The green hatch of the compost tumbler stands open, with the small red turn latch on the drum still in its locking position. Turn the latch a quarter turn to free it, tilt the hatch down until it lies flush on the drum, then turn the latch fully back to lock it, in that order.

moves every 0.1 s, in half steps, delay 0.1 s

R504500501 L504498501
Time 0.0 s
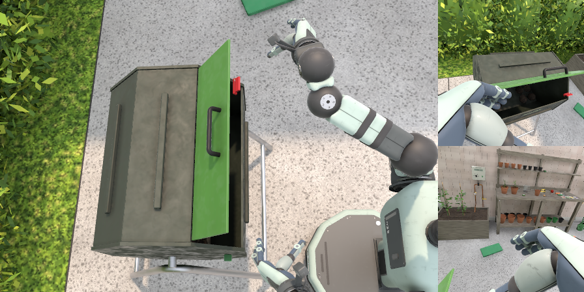C570 R522710391445575536555500584081t513490603i518589604m503590605r489590602e586710315 L516732274531552580591459492081t513510603i518411604m503411605r489410602e569726190

R501508503497502501500t500503501i500497501m500496500r500496500
R500518506495504503500t500507501i500493501m500493500r500493500
R495542515492508506500t500510501i500490501m500490500r500490500 L502500501
R490570524487514508500t500511500i500489500m500489500r500490500
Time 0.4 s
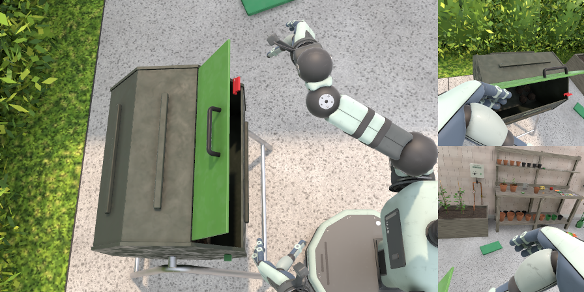C570 R521715392444575536557504582074t513496605i518582606m503583605r490583602e586710316 L516732274531552580591459492081t513510603i518411604m503411605r489410602e569726190

R488592530482518511500t500511500i500490500m500489500r500489500
R487604534477520513500t500511500i500490500m500489500r500489500
R491608535477520513500t500503500i500494500
R493610535479522514500t500510500i500495500m500498500r500495500
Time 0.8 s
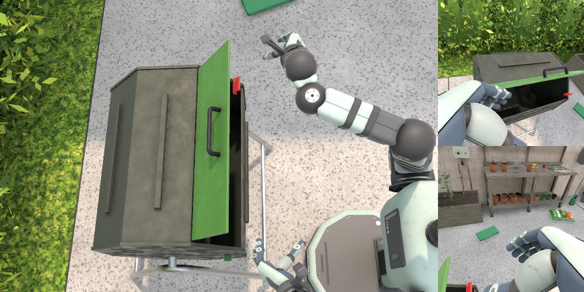C570 R518736398443575532567520571050t513508605i518570606m503570605r490570602e586708326 L516732274531552580591458492081t513510603i518411604m503411605r489410602e569726190

R493610535478522516500t500501500i500499500m500499500r500499500
R491610533478520516500t500504500i500497500m500496500r500497500
R491610533480520517500t500506500i500496500m500497500
R491610533480520517500t501519497i500489499m500494499
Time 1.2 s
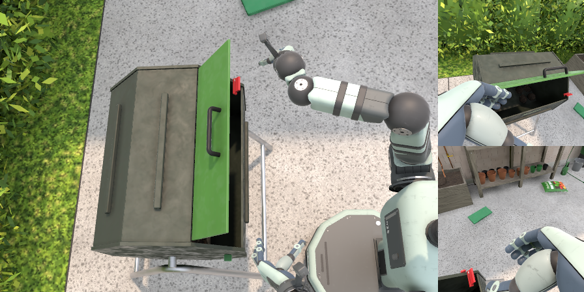C570 R516759405439574530574538556042t513512605i518567606m503567605r490567602e585708341 L516732274531552580591458492081t513510603i518411604m503411605r489410602e569726190

R491610533477520518500t500501500i500499500m500498500
R489610532479518518500
R487610532479518518500
R486610531479518518500e477538575
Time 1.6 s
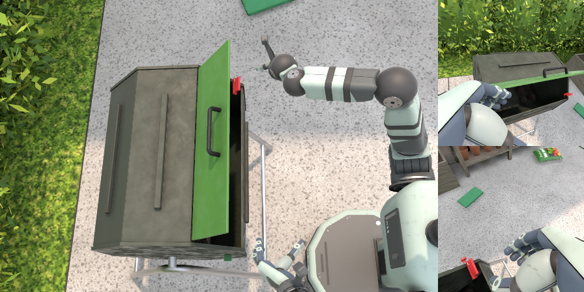C570 R513782412434570528574555539038t513515605i518565605m503565605r490566602e582713359 L516732275531552580591458492081t513510603i518411604m503411605r489410602e569726190

R484610530479520518500
R482608528481518519500
R477608526481518519500
R469606524480516521500
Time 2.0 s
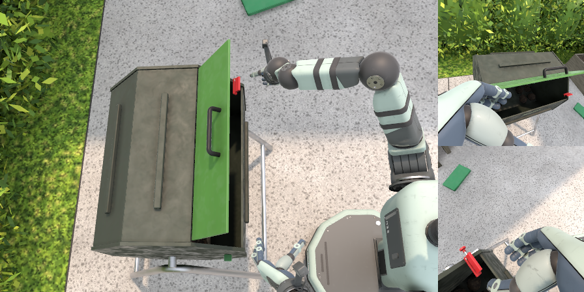C570 R508806418429565527570569519039t513513605i518566606m503565605r490566602e578724374 L516732275531552580591458492081t513510603i518411604m503411605r489410602e569726190

R464594520481516519500
R464578513484512516500
R470554507487510513500
R479532501493506508500
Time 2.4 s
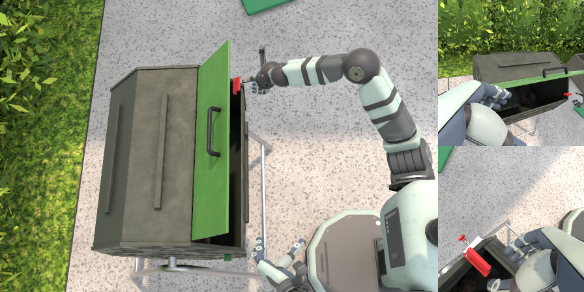C570 R500823422424560527563578504039t513513605i518566606m503565605r490566602e572736383 L516732275531552580591458492081t513510603i518411604m503411605r489410602e569726190

R489514496496502505500
R497504497
hold
hold
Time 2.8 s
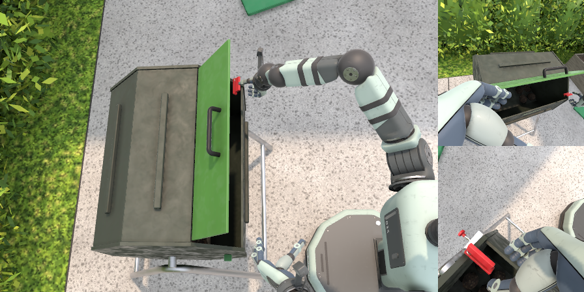C570 R498825422423559526561579502039t513513605i518566606m503565605r490566602e571738384 L516732275531552580591459492081t513510603i518411604m503411605r489410602e569726190

hold
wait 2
R504496495
R504494495
hold
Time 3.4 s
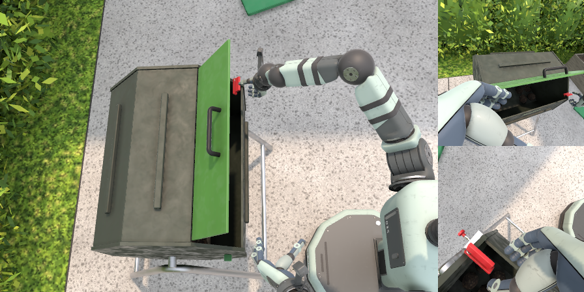C570 R498825421423559526561579502039t513513605i518566606m503565605r490566602e571738384 L516732275531552580591458492081t513510603i518411604m503411605r489410602e569726190

hold
R503500499i500499500
R501508504t500504500i500496500m500496500r500496500 L502502501501502504500
R497518509t500505500i500495500m500495500r500495500 L499506502499504510500
R491530516i500495500m500495500r500495500 L496514507498506520500
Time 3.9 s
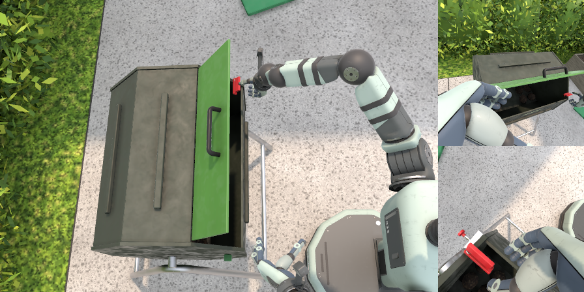C570 R498826422424559526561579502036t513515605i518563606m503563605r490565602e570740384 L516732275531552580591460491081t513510603i518411604m503411605r489410602e568727189

R484538518t500505500i500494500m500495500r500495500 L492522512497508528500
R479540514t500504500i500494500m500495500r500495500 L489526515495508534500
R475536506t500504500i500494500m500495500r500495500 L487528519494508538500
R480524502t500505500i500494500m500495500r500495500 L487528519495508540500
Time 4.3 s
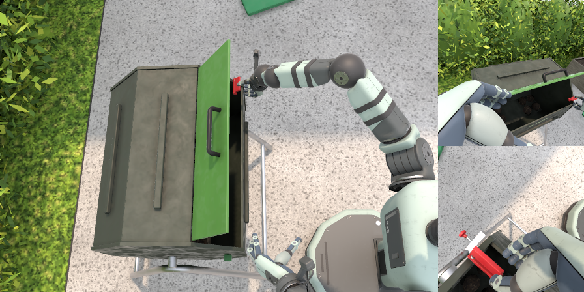C570 R494834425424559526561579502024t513520605i518556606m503557605r490558602e564747385 L513737278523561576597480487081t513510603i518411604m503411605r489410602e568729187

R487514500t500505500i500494500m500495500r500495500 L487528519494508542500
Rt500505500i500494500m500495500r500495500 L487528519493506542500
R501498498502498501500t500505500i500494500m500495500r500495500 L487528521493506540500
R505500497509494499500t500505500i500494500m500495500r500495500 L486528523493504540500
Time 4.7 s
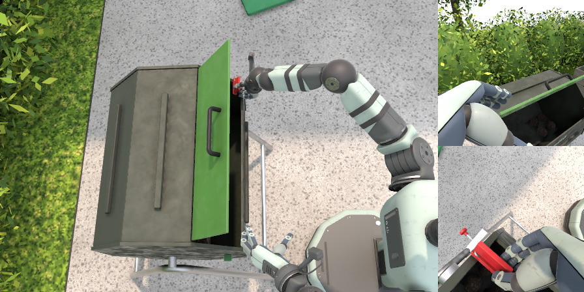C570 R491837426423559526561579502012t513526605i518550606m503551605r490552602e562749384 L509744283507569572598509482081t513510603i518411604m503411605r489410602e566731186

R507504498518486496500t500505500i500493500m500495500r500495500 L484528522493502540500
R513508500533474488500t500502500m500495500r500494500 L483528520493502542500
R516512503548464482500t500501499i500498499m500494500r500494500 L481530519491502541500e479516508
R519518506557458479500t500512496i500495498m500499499r500493500 L481530519491500541500
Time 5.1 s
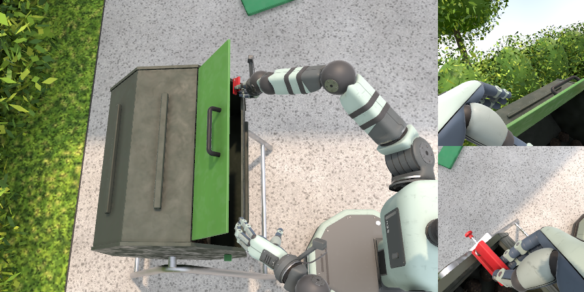C570 R492838426423558526563573524007t514525606i518544606m503545606r490546603e559747380 L505750287488572568591536479081t513510603i518411604m503411605r489410602e564733187

R520520511560456478500t501526490i499491496m500497497r500494500 L481530519489498539500
R520518515560456478500t502535485i498483492m500495496 L481530519489498539500
R518518521560454478500t503534484i498480490m500494496 L480530521487498540500
R513514523562454478500i498478489e455536458 L479532520487496540500
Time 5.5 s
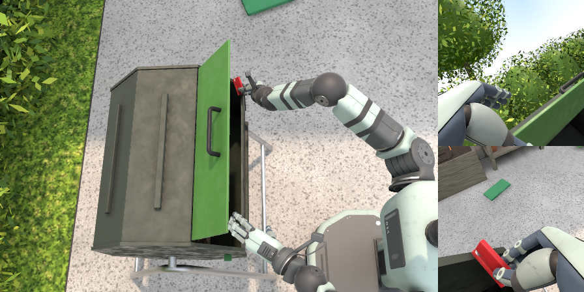C570 R495841428423558526557544569002t514529605i518545606m503543604r490540603e552750372 L499756291467571562578558476081t513510603i518411604m503411605r489410602e559735190

R510512527562454478500i498478488e454548460 L477532518485496539500
R505508529562454478500t503530485m501493496 L476532515484496537500
R503504530559456480500 L475532513484494537500
R499500527555460480500 L480528510486494531500
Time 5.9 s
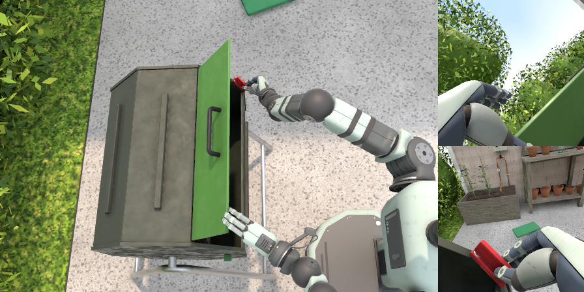C570 R497843433423559526532500595002t513530604i517544606m502544604r490539603e544759365 L494763294446565553560574470081t513510603i518411604m503410605r489410602e553738194

R496498524547464484500 L483522507487496525500
R494496517535474488500 L491514503490498518500
R494496511523484493500 L494508500494498511500
R494496511513492498500
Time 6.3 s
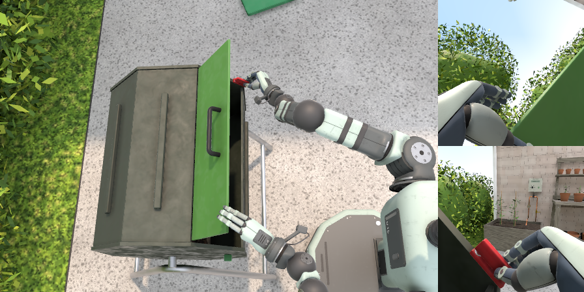C570 R498843436423559526509470595002t513529604i517544606m502543604r490539603e542767363 L490767294434559546548581466081t513510603i518411604m503410605r489410602e551741196

L499500504
L501500504
hold
hold
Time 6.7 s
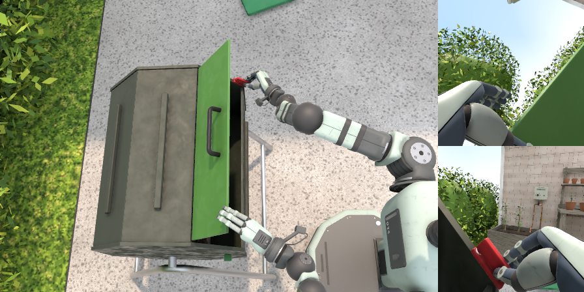C570 R498843436423559525506467594002t514529605i517544606m502542604r490539603e541767363 L489767295433559546548581466081t513510603i518411604m503411605r489410602e551741196

hold
L501500504
L503498505
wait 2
L501500504
hold
R494498506497504501500t501517494i500488495m501497498 L497506503
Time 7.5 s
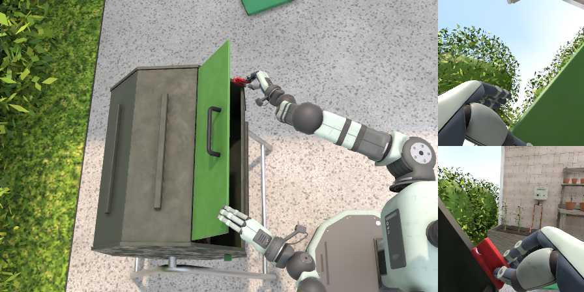C570 R498843436423559525506467594002t514528605i517544606m502542604r490539603e541767363 L490767295433559546548581466081t513510603i518411604m503411605r489410602e550741196

R496498501492508504500t500501500i500499500m500500501 L493516502e490518499
R499496497490510505500t500499500i499501500m500501500r500501500 L489536503498502499500e482530498
R505490497i499501500 L487558500498504499500
R522486497497504503500t500500499i499501499m500501499r500502500 L501574496
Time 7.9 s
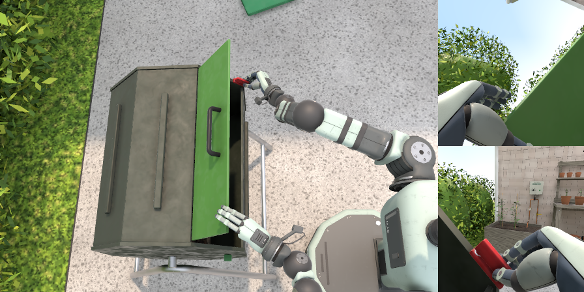C570 R498842436423559526511473596006t513526605i517546606m502544604r490540603e542765363 L487774296434560546548580464081t513510603i518411604m503410605r489410602e547746196

R546482494495504503500t500500499r500502500e505474497 L530576493499504502500
R564492490491508503500t500496499i499506499m499505499r500506500 L553576492497506501500
R571516483488510504500t500493500i500510500m500510501r500508500 L566572492497506501500i500503501
R562530485490508505500t499491500i500512500m501513501r500517500 L565578494497508501500
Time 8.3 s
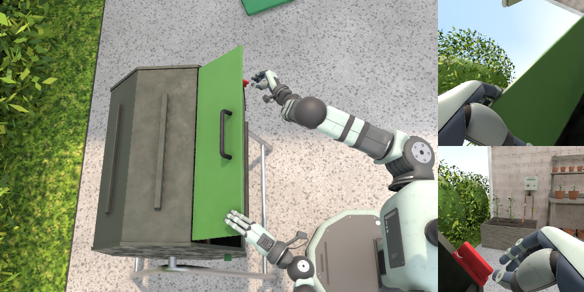C570 R509842434423558526517479596014t513523604i517550605m502548603r490545602e544760365 L496789295435559548546580462081t513510603i518410604m503410605r489410602e544754195

R541530490493506502500t499491500i501512500m501514501r500518500 L560586497497510501500e471586505
R523520495496504501500t499491500i501511500m501512501r500513500 L550590495497510501500e474598508
R510508495t500494500r500509500 L539592492497508501500e482598511
Rt500498500r500506500 L528592492497508501500e489590509
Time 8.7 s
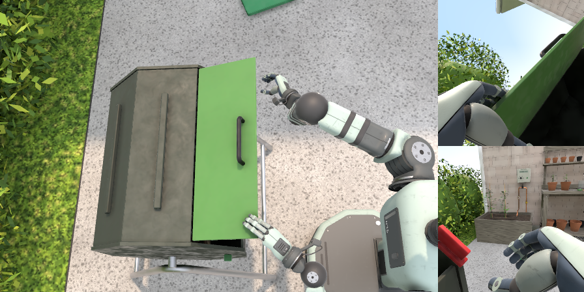C570 R515847433423559526520483596038t512513604i518564605m503563605r489562602e545762367 L506808294438560550543580457081t513510603i518411604m503410605r489410602e539773197

Rm501502500 L519594494497508501500
L508592494497510501500
L497588495497510501500
L489578494497508501500i500499500
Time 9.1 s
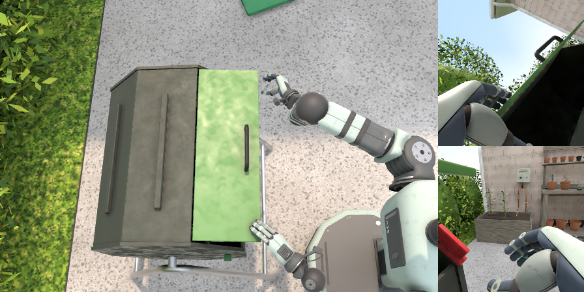C570 R515847433423559526520483596040t513513604i518565605m504565605r489566602e544762368 L507827293441561553540579453081t513510603i518411604m503410605r489410602e539787199

R501498498 L485570495497506501500
L482558496500506500500
L480550498500506500500
L480544496498504499500
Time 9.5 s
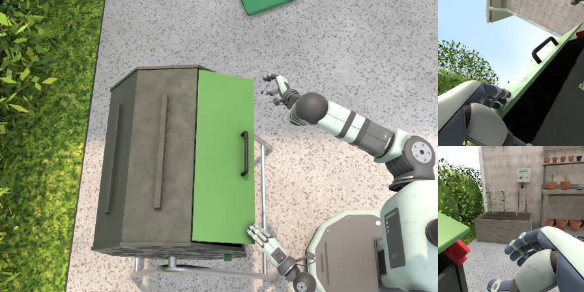C570 R515847433423559526520483596040t513513604i518565605m504565605r489566602e544762367 L503841293443561555537579451081t513510603i518410604m503410605r489409602e539793201

L480538496497504501500
R496492499 L482532498
R485482499 L482526498500502500500
R472468501 L484524499498502499500r500502501
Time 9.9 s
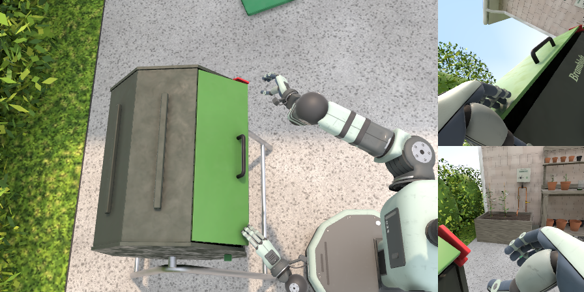C570 R513846433423559526520483596040t513513604i518565605m504565605r489566602e544761367 L499848293444561556536579450081t513510603i518410604m503410605r489409602e539797204

R461456502 L482522496498504499500
R460454501e497472476 L484520497
R466462499 L488514498
R479474499 L494508498
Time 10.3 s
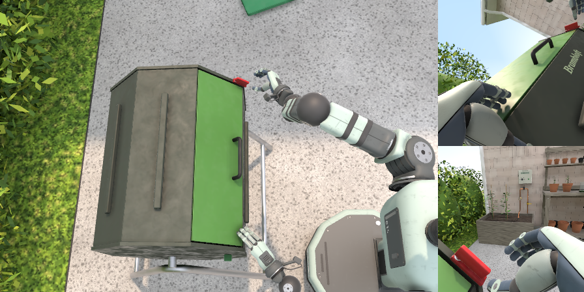C570 R505837434423559526520482596040t513513604i518565605m504565605r489566602e544755363 L495852293445562557535578448081t513510603i518410604m503410605r490410602e539798205

Lr499500500
Lr499501500
Lr499502500
Lr498503500
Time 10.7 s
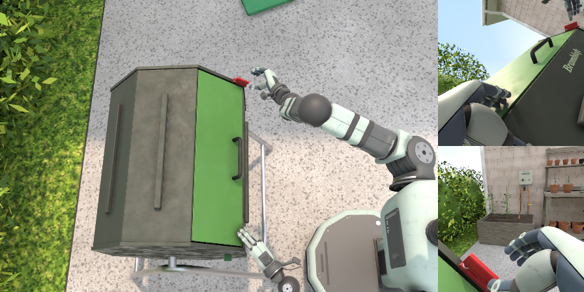C570 R504836434423558526520483596040t513513604i518565605m504565605r489566602e544754362 L495853293445561557534578448081t513510603i518410604m503410605r491408601e539799205

Lr498503501
hold
R502498501
Lr498504502
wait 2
